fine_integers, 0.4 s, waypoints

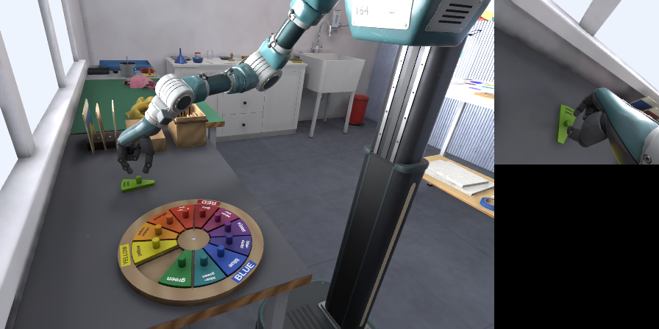R 530 -262 52, 1 0 -100, 96 -27 0, 12, tips 15 28 124, 15 66 125, 6 44 74, -10 41 66, -21 39 59. Base. Camera 573 451 425, -40 -79 -46, -90 42 6
53042,-26249,5191,25002,19013,105,1173,1506,2782,12423,1546,6552,12511,586,4359,7400,-977,4071,6631,-2105,3895,5943,0,0,0

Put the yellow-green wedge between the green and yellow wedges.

53030,-26303,2608,25003,19019,99,737,1506,3182,12423,1546,6152,12511,573,4377,7424,-980,4077,6632,-2079,3887,5945,-11,-9,0
